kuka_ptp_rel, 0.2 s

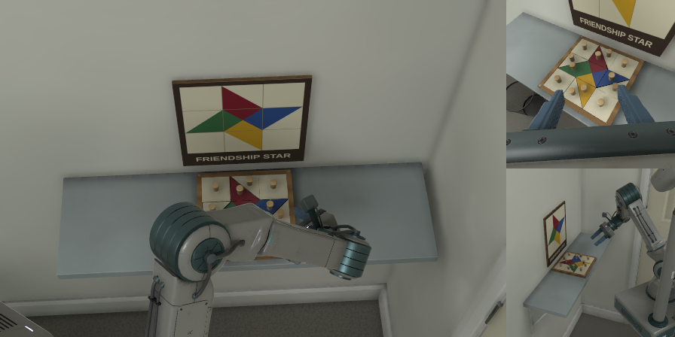R joints -34 35 -51 118 -97 -78 -139, 536 113 154, 19 74 -64, 97 -25 0, 70. Torso joints 490. Camera -99 -293 1641, 41 31 -86, 61 -79 0

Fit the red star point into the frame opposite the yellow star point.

END
